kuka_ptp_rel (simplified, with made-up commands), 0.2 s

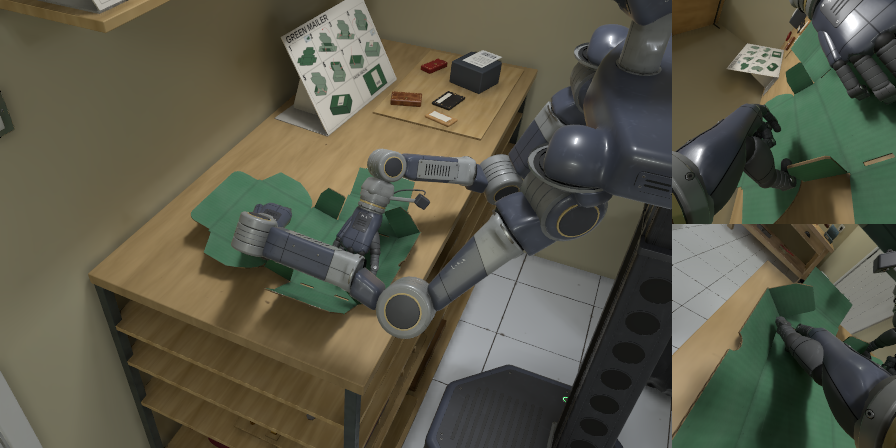R joints -15 34 -26 74 41 -76 -44, 442 134 820, 2 3 -100, 9 100 3, 0, tips 64 95 80, 23 81 105, 5 83 110, -13 78 106, -32 69 91. L joints 34 54 -43 52 86 -77 -91, 622 189 880, 28 -24 -93, -12 95 -28, 28, tips 13 -17 107, 16 -77 107, 6 -44 74, -10 -40 66, -21 -39 59. Torso joints 566. Base. Camera 71 1046 1762, 33 -70 -64, -90 -43 0

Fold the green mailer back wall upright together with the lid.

R: SET_middle({middle_x -0.9, middle_y 0.6, middle_z 0.6})
L: PTP_REL {A1 4.71, A2 -4.70, A3 -0.30, A4 10.40, A5 -1.69, A6 -0.39, A7 -0.09}
L: GRIP(28.9)
